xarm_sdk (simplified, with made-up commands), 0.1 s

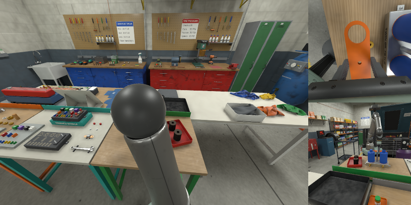R 422 -52 129, 0 0 -100, 79 -61 0, 53. Base. Camera 7 102 694, 70 -46 -55, -54 -84 0
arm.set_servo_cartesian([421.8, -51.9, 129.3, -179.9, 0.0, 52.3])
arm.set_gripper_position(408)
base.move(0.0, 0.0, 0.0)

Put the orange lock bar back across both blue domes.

arm.set_servo_cartesian([449.0, -73.1, 165.9, -180.0, 0.0, 52.3])
arm.set_gripper_position(331)
